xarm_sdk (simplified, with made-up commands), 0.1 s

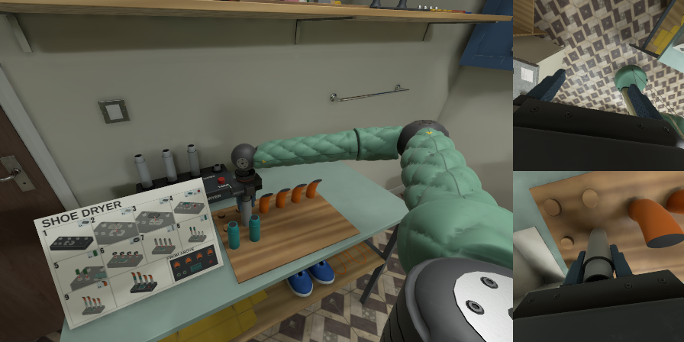R 666 -386 104, -1 0 -100, -16 -99 0, 41. L 527 693 539, 0 0 -100, 0 -100 0, 110. Base. Head -35 33. Camera 131 -50 665, 68 -49 -54, -58 -81 0
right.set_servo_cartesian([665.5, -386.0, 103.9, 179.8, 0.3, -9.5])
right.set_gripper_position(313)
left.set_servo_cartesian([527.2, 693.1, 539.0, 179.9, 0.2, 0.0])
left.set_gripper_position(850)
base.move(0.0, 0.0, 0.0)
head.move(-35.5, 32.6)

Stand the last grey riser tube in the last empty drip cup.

right.set_servo_cartesian([665.8, -385.9, 103.0, 179.9, 0.2, -9.5])
right.set_gripper_position(227)
left.set_servo_cartesian([527.2, 693.2, 539.0, 179.9, 0.2, 0.0])
head.move(-35.4, 32.6)
